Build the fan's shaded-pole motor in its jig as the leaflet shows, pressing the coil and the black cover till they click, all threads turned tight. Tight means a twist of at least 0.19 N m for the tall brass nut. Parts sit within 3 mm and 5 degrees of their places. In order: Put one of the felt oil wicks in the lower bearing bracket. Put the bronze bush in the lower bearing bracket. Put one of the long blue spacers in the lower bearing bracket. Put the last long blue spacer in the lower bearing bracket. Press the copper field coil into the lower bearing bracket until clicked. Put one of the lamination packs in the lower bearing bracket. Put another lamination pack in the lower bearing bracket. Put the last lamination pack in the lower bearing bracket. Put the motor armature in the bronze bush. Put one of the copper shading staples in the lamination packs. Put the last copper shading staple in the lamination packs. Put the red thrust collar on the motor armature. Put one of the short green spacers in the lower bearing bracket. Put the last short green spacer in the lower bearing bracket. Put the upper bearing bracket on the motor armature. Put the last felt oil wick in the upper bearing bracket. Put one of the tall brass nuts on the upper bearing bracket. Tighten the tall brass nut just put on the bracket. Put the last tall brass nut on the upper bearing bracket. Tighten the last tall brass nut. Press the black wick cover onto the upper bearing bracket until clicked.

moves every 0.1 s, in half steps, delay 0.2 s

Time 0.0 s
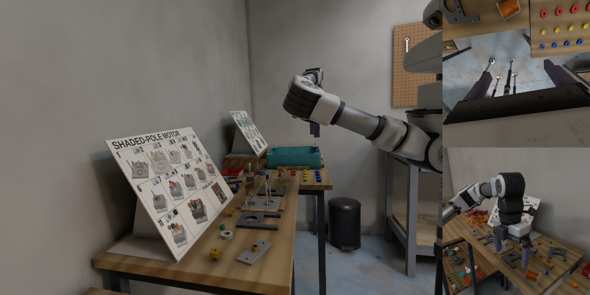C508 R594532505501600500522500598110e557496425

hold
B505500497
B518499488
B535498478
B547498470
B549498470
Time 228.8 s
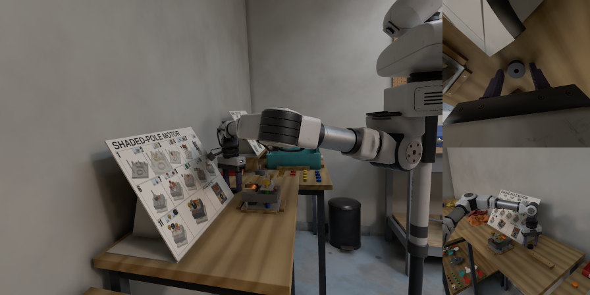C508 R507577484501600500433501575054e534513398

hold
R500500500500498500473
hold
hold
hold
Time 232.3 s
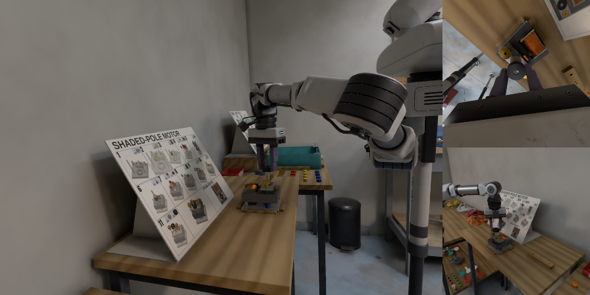C508 R534550442501600501433500574036e563503358

R500524500
R500532500
R500530500
R500522500
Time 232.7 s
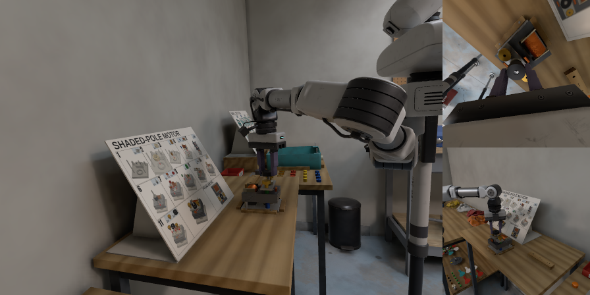C508 R534554442501600500433500574036e563505357

hold
hold
hold
R500508500
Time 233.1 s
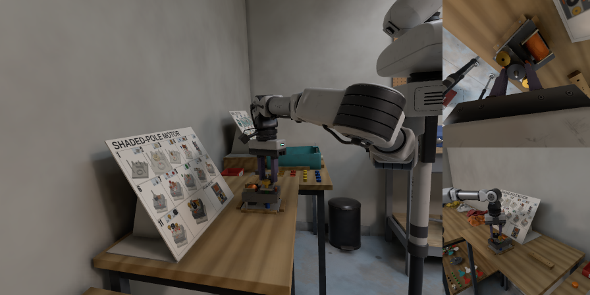C508 R534557442501600501433500574036e562506357

R500514500
hold
hold
hold
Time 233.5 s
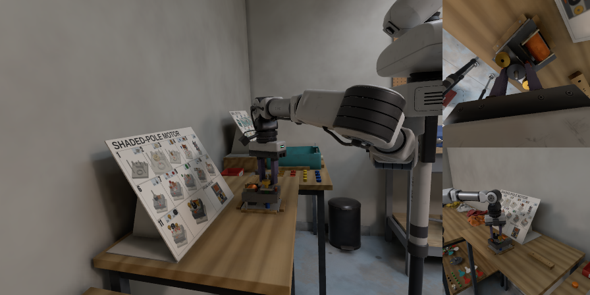C508 R534559442501600501433500574036e562507357

hold
R500514500
R500522500
R500524500
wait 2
R500510500
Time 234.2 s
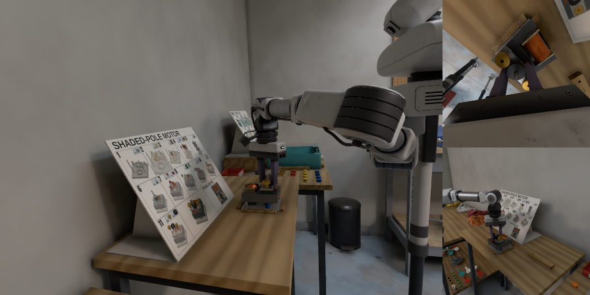C508 R534559443500600501433499574036e562507357

R500498500
R500496500
hold
hold
R500498500
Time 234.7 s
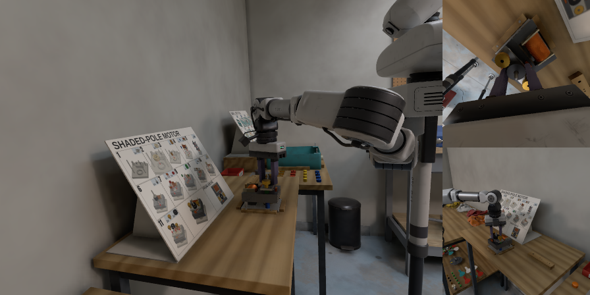C508 R534559443500600501433500574036e562507357

R500500500500500500510
R500500500500500500508
hold
hold
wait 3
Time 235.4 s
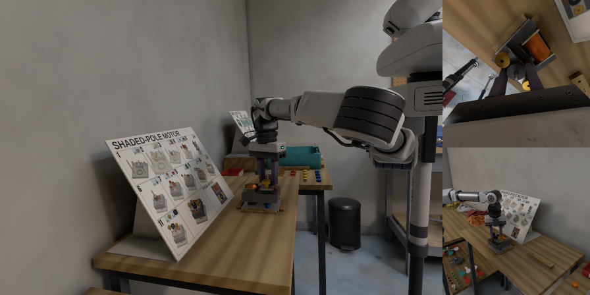C508 R534559443500600501433500574044e562507357

hold
R500480500
R502458499e509474505
R504438498
R509428496
R513414499
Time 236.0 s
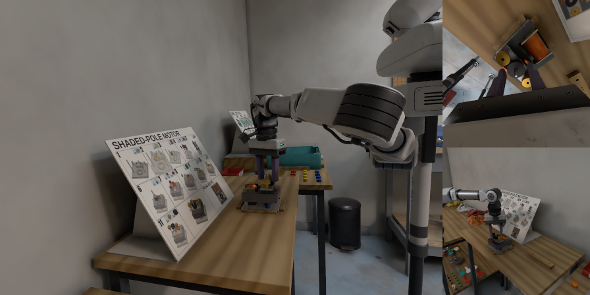C508 R534552442500600501433500574044e564503357

R516404506
R504412520
R493434529
R490458526
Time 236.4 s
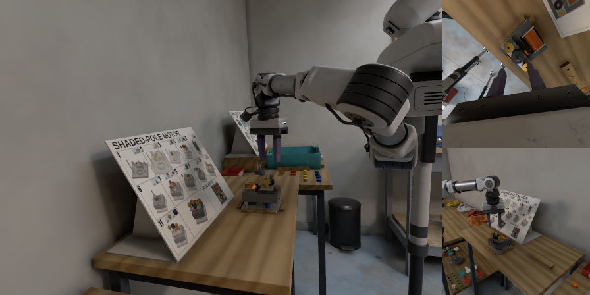C508 R536536443500600501433499574044e565496360

R496476517
R501488508
hold
R500500500
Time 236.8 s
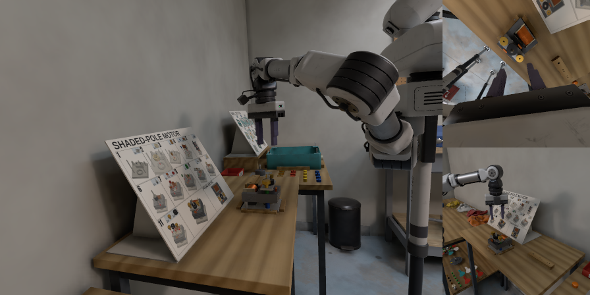C508 R535528447500600501433500574044e563492364

hold
hold
hold
hold
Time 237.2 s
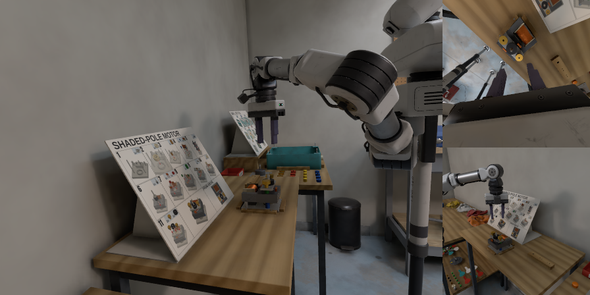C508 R535528447500600501433500574044e563492364

hold
hold
hold
hold
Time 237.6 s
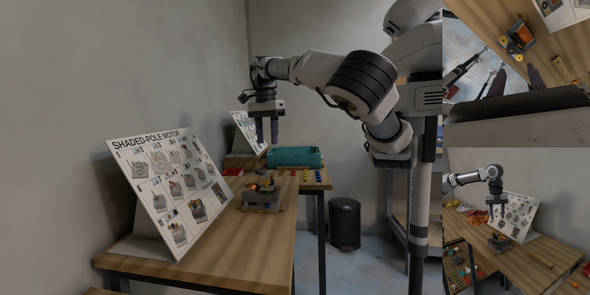C508 R535528447500600501433500574044e563492364

done
